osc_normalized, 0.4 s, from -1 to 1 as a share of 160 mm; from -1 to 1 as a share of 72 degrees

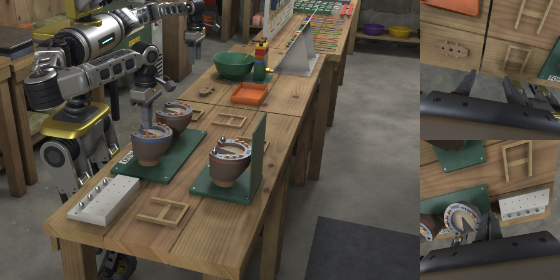R 355 -258 1062, 0 -1 -100, -5 -100 1, 5. L 300 390 1063, 0 0 -100, -7 -100 0, 60. Base. Camera 864 -1457 1653, -23 87 -44, 96 27 2

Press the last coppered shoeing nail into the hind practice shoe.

[0.080, 0.372, -0.029, 0.000, 0.000, 0.000, 1.00, 0.000, 0.000, 0.000, 0.000, 0.000, 0.000, -0.08, 0.000, 0.000, 0.000]
